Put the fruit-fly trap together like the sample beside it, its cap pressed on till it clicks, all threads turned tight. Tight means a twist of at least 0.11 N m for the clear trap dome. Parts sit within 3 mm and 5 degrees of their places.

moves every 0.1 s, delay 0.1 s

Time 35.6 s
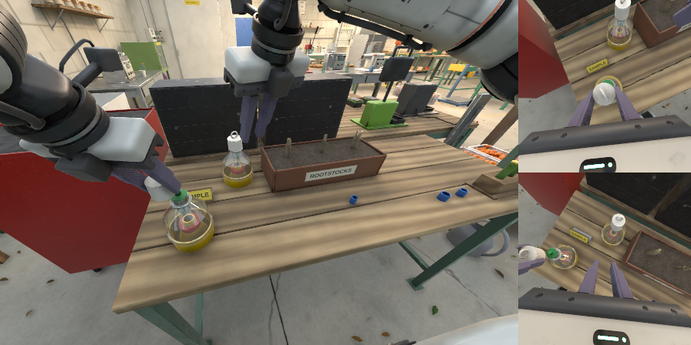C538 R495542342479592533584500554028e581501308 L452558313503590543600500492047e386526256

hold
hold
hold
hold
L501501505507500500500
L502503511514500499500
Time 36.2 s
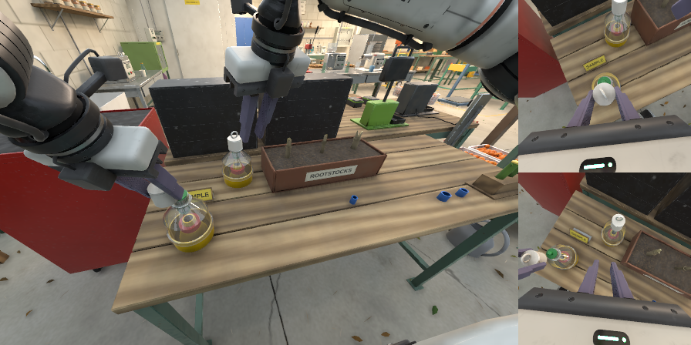C538 R495542342479592533584500554028e581501308 L453559313503590544600500492047e386527256

L502506512516500498500
L502509512514500498500
L502509510508500499500
L501508507
L500506505
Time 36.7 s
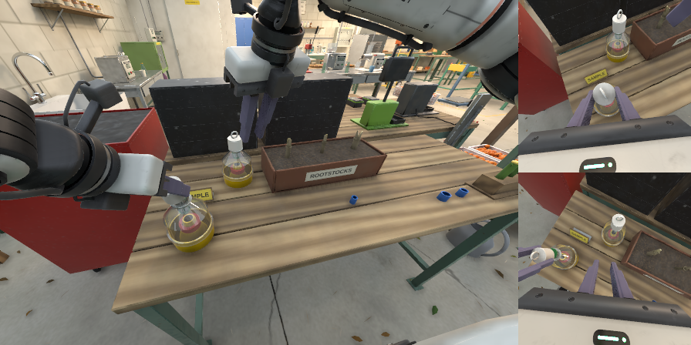C538 R495542342479592533584500554028e581501308 L454563319505578562600500492047e383533253

L500505503
L500503503
L500502504
L501502503498500500500
L501502502496500501500
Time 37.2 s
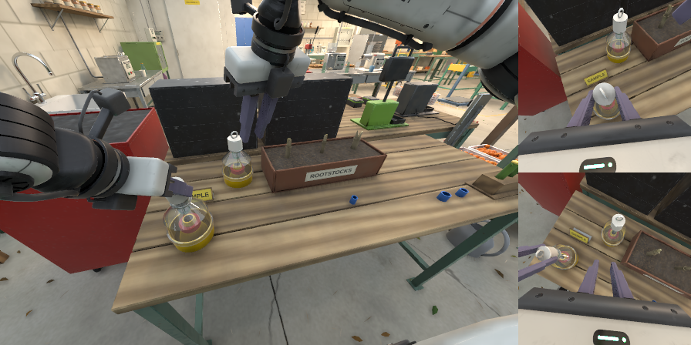C538 R495542342479592533584500554028e581501308 L454565321505578562600500492047e384534254

L500502501492500501500
L500503501489500501500
L500504501488500501500
L500505500489500501500
L500503500493500501500
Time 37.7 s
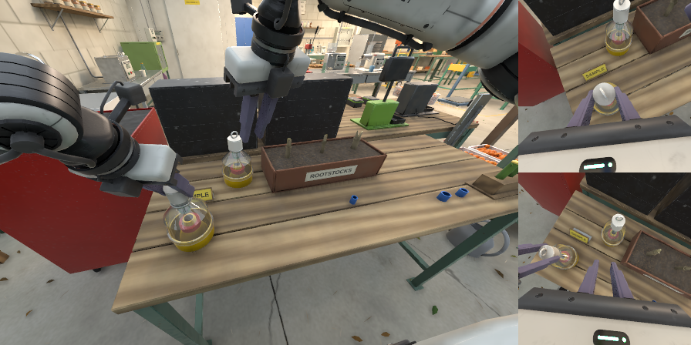C538 R495542342479592533584500554028e581501308 L454567322503588547600500492047e388531259

hold
hold
hold
L500502500
L500506500
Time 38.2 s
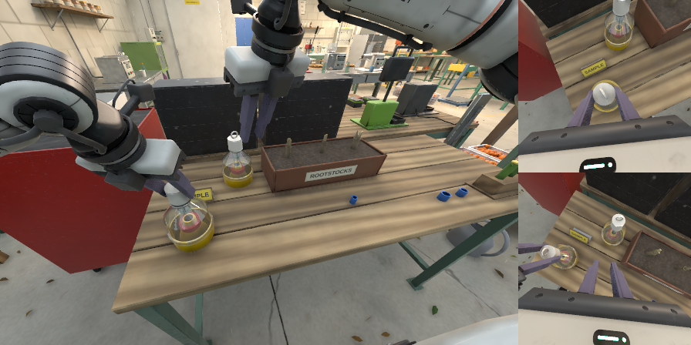C538 R495542342479592533584500554028e581501308 L454568322503590543600501492047e389531260

L500507500
L500507500
L500510500
L500513500
L500515500
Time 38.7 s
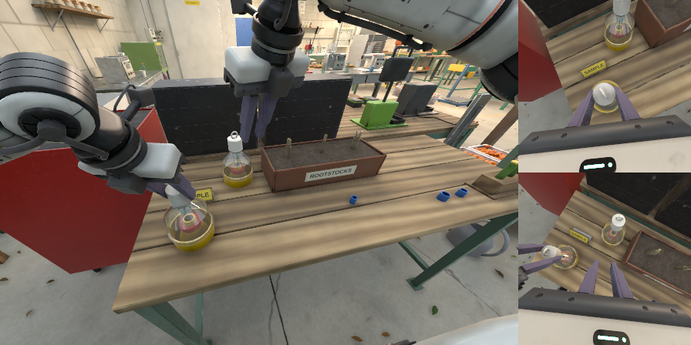C538 R495542342479592533584500554028e581501308 L454569322503589545600500492047e388532260

L499517500
L499519500
hold
hold
L500501500
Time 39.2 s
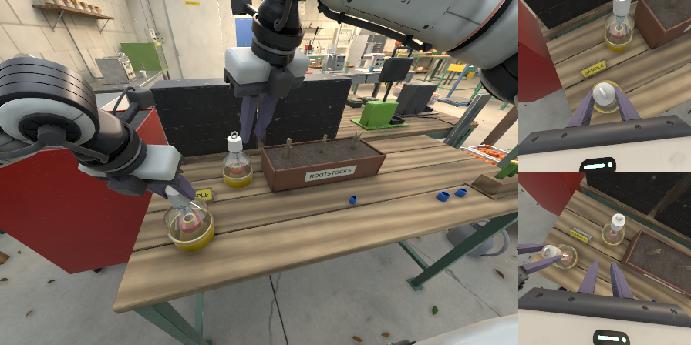C538 R495542342479592533584500554028e580501308 L454569322503589546600500492047e388533260

L500500500497500500529
L500500500
hold
hold
hold
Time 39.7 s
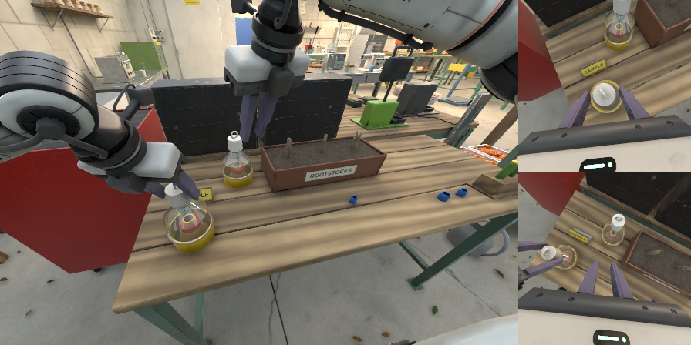C538 R495542342479592533584500554028e581501308 L454569322503590544600500492076e388532259

hold
L500498500
L500489500
L500477499
L497465498
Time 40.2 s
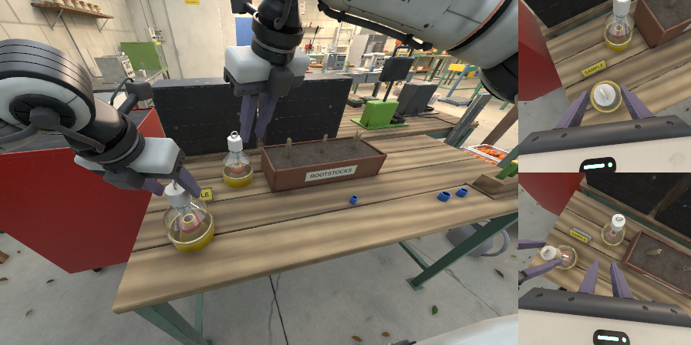C538 R495542342479592533584500554028e581501308 L454564322503590543600500492076e389530260

L492459496
L477468488
L462481480
L456489477
L458492478
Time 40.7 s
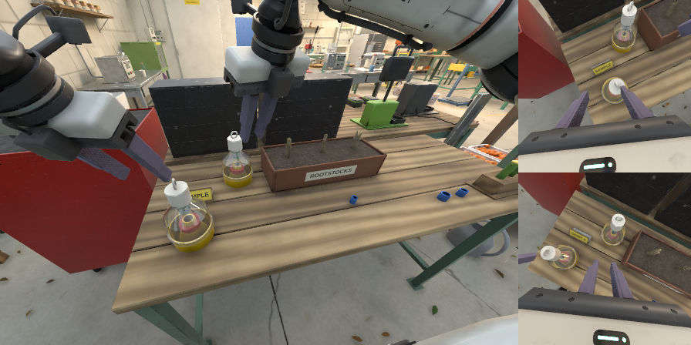C538 R495542342479592533584500554028e581501308 L440549314504590544600500492076e381525250

L467495482
L476497487
L487498494
L496500498
hold
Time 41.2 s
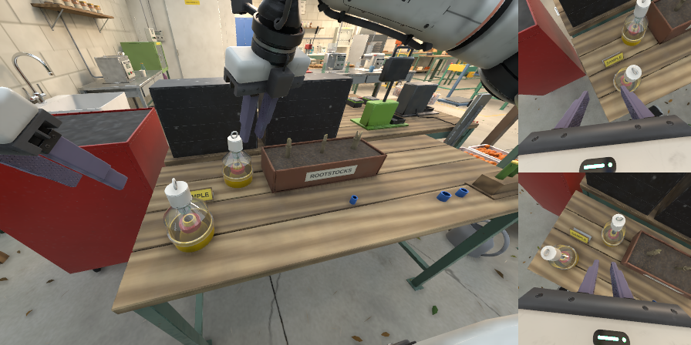C538 R495542342479592533584500554028e581501308 L429548308504590544600500492076e375527240

hold
hold
hold
hold
hold
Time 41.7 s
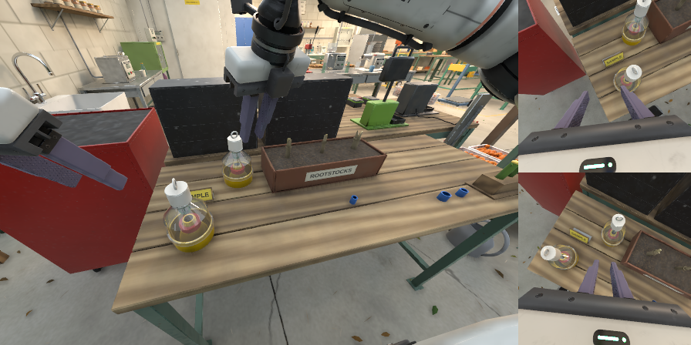C538 R495542342479592533584500554028e581501308 L429548308503590543600500492076e375526240

hold
hold
hold
hold
hold
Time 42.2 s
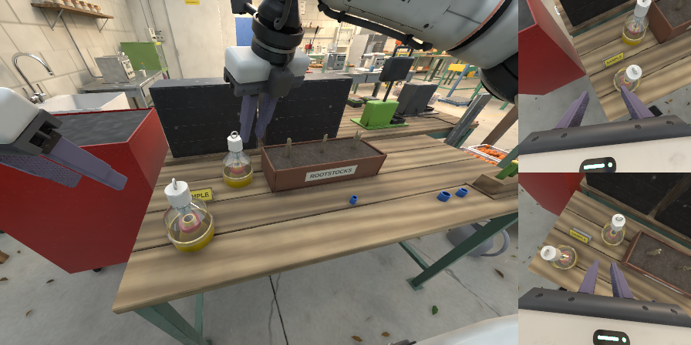C538 R495542342479592533584500554028e581501308 L429548308503590543600500492076e375526240

done
